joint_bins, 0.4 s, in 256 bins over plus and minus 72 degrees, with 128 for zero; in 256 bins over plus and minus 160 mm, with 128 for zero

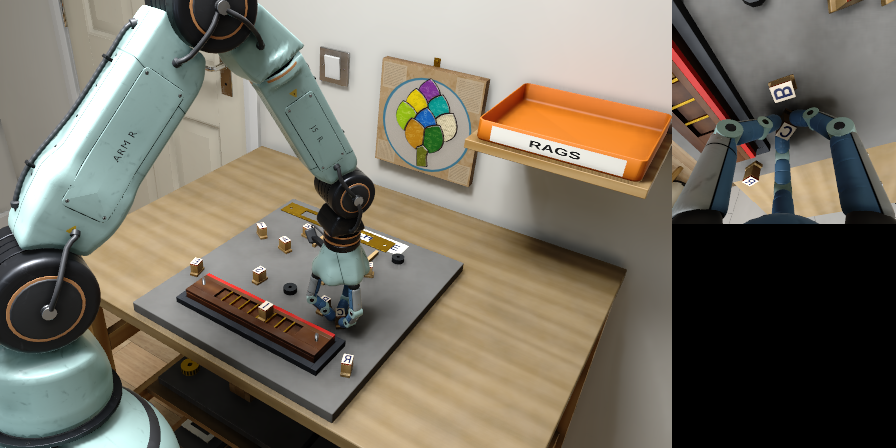R joints 41 29 117 11 29 21, 308 -291 46, 0 0 -100, 31 -95 0, 15, tips 0 -12 144, 16 6 145, -16 7 145. Torso joints 272. Base. Camera -491 -450 739, 83 18 -53, 23 -97 4

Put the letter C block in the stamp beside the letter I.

128 123 128 127 132 130 1 128 128 128 128 128 128 128 128 128 128 128 128 128
